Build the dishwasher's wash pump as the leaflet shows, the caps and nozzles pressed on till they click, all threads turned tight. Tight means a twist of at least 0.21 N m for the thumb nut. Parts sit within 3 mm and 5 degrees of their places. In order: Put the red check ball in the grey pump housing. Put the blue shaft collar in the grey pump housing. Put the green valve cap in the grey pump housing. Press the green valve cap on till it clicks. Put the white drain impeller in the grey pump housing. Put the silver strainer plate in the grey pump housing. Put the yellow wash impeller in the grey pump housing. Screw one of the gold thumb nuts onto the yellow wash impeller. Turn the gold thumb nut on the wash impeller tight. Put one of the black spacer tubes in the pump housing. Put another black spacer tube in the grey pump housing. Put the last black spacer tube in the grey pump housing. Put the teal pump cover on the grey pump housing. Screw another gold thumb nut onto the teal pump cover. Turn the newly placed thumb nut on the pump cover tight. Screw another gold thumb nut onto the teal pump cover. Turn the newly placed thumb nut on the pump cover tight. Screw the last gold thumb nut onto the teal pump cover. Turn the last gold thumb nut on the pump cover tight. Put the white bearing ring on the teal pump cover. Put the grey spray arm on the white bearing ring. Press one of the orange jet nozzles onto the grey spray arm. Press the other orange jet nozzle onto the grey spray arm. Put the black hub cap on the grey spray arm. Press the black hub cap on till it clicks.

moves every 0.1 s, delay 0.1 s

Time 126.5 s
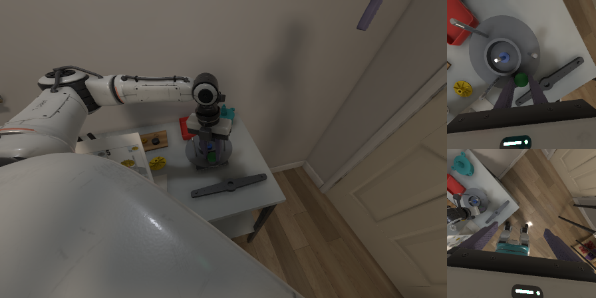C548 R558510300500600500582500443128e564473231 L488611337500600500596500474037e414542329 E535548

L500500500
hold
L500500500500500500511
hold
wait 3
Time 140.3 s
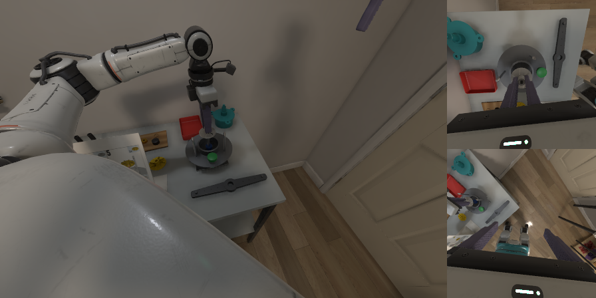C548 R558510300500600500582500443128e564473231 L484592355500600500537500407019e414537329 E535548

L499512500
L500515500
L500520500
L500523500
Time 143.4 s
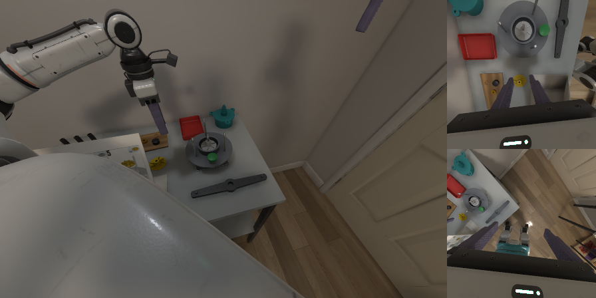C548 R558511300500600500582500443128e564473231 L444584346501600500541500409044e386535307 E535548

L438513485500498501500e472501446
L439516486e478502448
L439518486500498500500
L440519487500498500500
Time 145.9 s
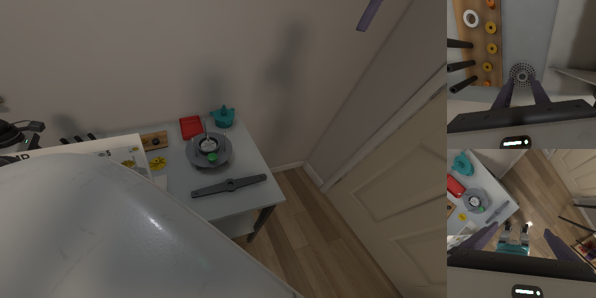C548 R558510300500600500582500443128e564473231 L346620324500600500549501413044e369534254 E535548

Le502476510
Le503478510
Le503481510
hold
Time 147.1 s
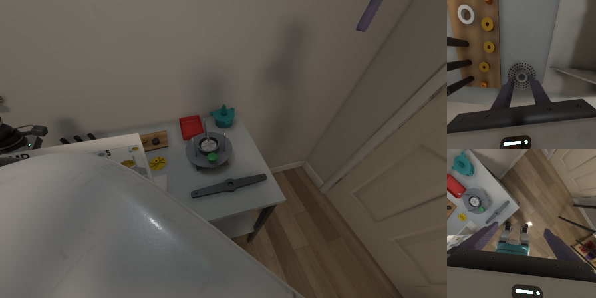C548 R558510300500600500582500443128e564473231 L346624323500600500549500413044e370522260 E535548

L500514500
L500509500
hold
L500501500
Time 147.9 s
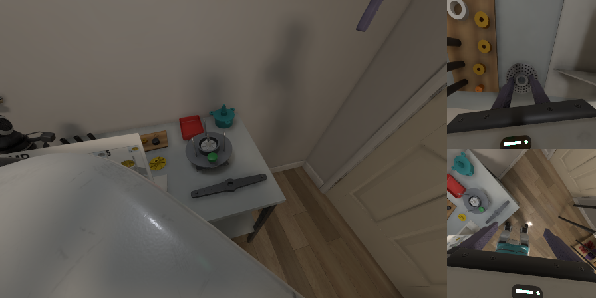C548 R558510300500600500582500443128e564473231 L346630323500600500549500413033e370525263 E535548

hold
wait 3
L500495500
L502489501
L507480504
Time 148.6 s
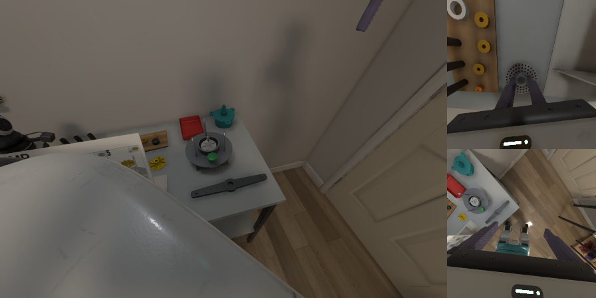C548 R558510300500600500582500443128e564473231 L346629323500600500549500413032e370525262 E535548

L514471509
L525465515
L536462521
L544464524
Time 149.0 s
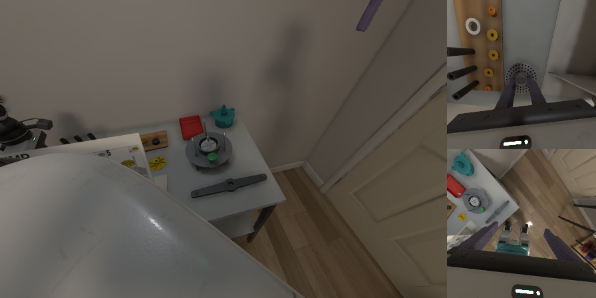C548 R558510300500600500582500443128e564473231 L352618327500600500549500413032e371519261 E535548

L549467525
L552470525
L553472524
L555475523
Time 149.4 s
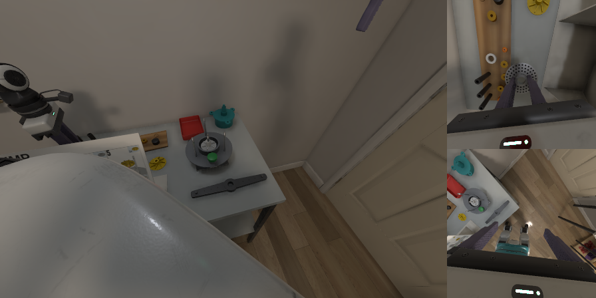C548 R558510300500600500582500443128e564473231 L373603338499600500549500413032e373514266 E535548

L557477522
L558479520
L559481518
L560483516
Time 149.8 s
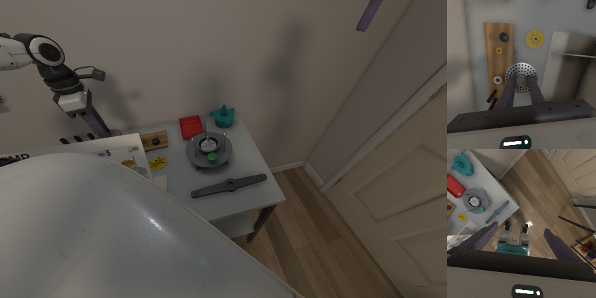C548 R558510300500600500582500443128e564473231 L397592347499600500549500413032e374515277 E535548

L561484514
L562486512
L563488510
L564490508
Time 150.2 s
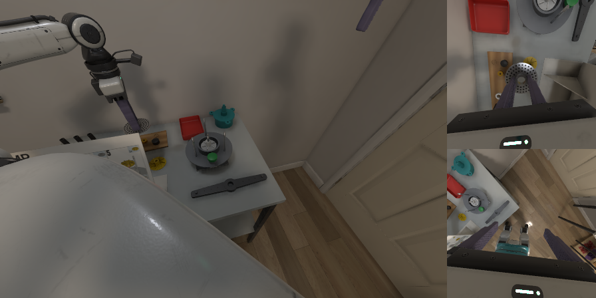C548 R558510300500600500582500443128e564473231 L424585354499600500549500413032e379523294 E535548

L564493506
L565496504e546541548
L566500502e549525541
L565504499e545507533
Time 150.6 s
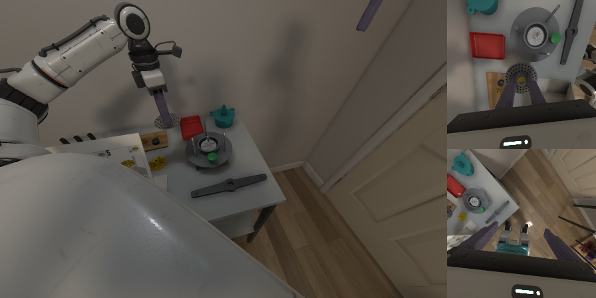C548 R558510300500600500582500443128e564473231 L452582356500600500549500413032e395543316 E535548

L560511497e539498525
L548518497e527495516
L536524497e517498509
L521523498
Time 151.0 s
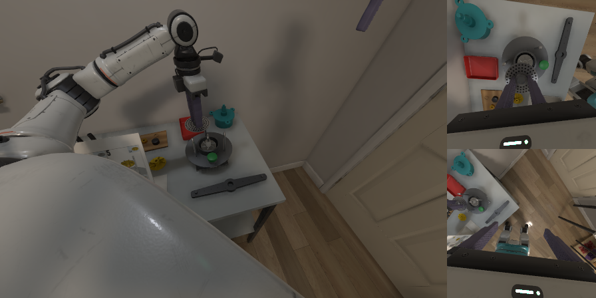C548 R558510300500600500582500443128e564473231 L477586356499600500549501413032e412544328 E535548

L510519499
L503512500
L500506499
hold
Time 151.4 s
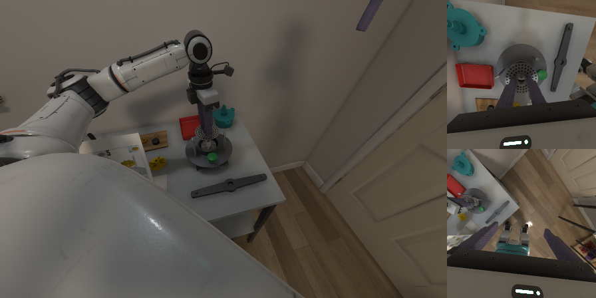C548 R558510300500600500582500443128e564473231 L483594355500600500549500413032e415545329 E535548

L500501500
hold
L500500500
hold
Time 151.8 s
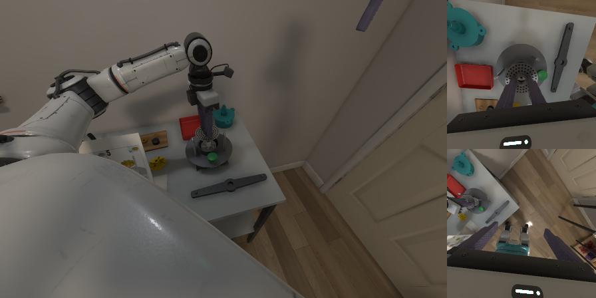C548 R558510300500600500582500443128e564473231 L483595355500600500549500413032e415546329 E535548

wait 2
L500503500
L500507500
L499513500
L499518500
L500519500
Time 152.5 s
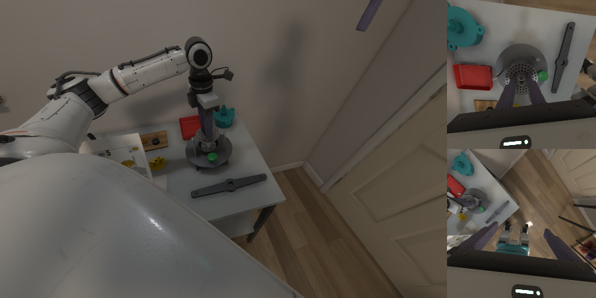C548 R558510300500600500582500443128e564473231 L483598355500600500549500413032e415546329 E535548

L500517500
L500512500
L500507500
hold
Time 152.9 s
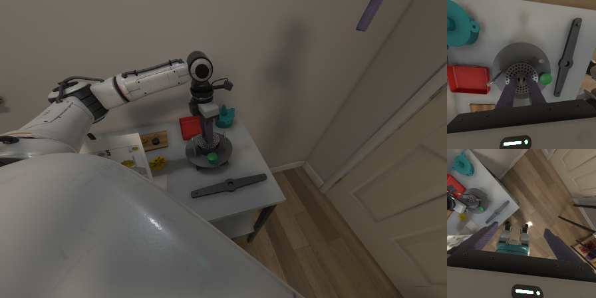C548 R558510300500600500582500443128e564473231 L483605355500600500549500413032e414549328 E535548

hold
L500500500
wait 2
L500503500
L500506500
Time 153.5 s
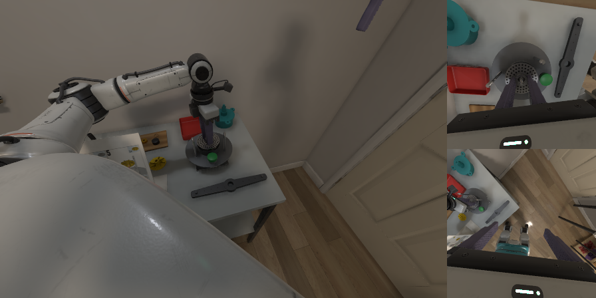C548 R558510300500600500582500443128e564473231 L483606355500600500549500413032e414549328 E535548

L500508500
L500508500
hold
L500501500
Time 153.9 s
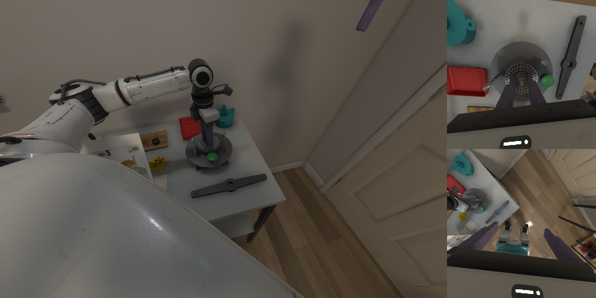C548 R558510300500600500582500443128e564473231 L483610355500600500549500413032e414550327 E535548

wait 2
L500500500500499500512
hold
L500499500500500500500
hold
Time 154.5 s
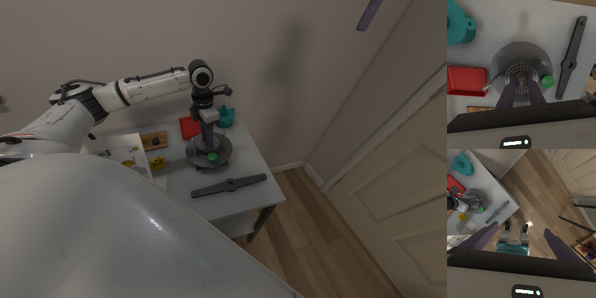C548 R558510300500600500582500443128e564473231 L483610355500600500550500413032e414550327 E535548

hold
hold
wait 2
Le500495501
Le498489501
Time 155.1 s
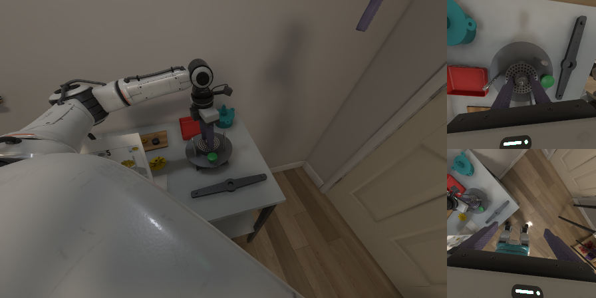C548 R558510300500600500582500443128e564473231 L483609355500600500549500413044e414550327 E535548

Le497486501
Le500485502
Le498485501
L500500500e499484501
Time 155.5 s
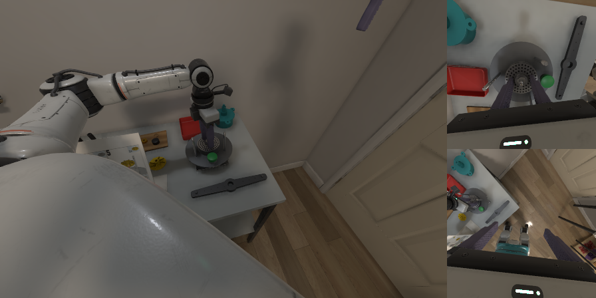C548 R558510300500600500582500443128e564473231 L483609355500600500549500413044e413544328 E535548

Le500486501
L500500500e500487501
hold
hold
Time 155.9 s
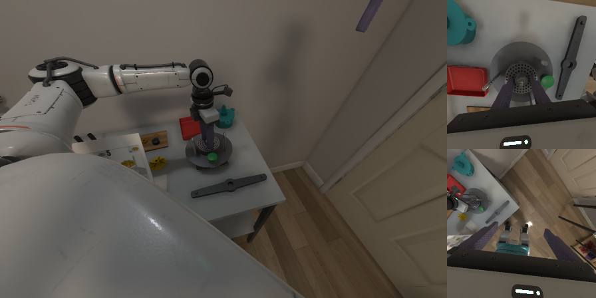C548 R558510300500600500582500443128e564473231 L483609355500600500550500413044e413538329 E535548

hold
L500495500
L500489500
L498478500
